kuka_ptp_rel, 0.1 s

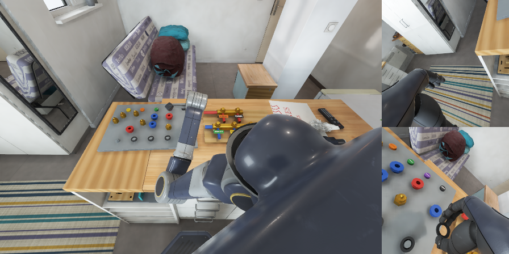R joints -19 39 64 105 -28 -83 -19, 465 -422 1020, 0 0 -100, 78 -63 0, 24, tips 15 27 124, 24 65 125, 7 67 125, -10 42 56, -22 42 51. L joints 89 54 -77 120 50 -81 18, 422 330 1065, 0 0 -100, -100 0 0, 96, tips 15 12 123, 21 -106 124, 4 -106 125, -13 -107 122, -28 -104 102. Torso joints 691. Base. Head -45 48. Camera 89 -55 1551, 47 -47 -74, -71 -71 0

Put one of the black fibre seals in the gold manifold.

R: PTP_REL {A1 3.00, A2 0.83, A3 0.81, A4 0.45, A5 0.14, A6 -0.46, A7 -1.87}
R: GRIP(9.3)
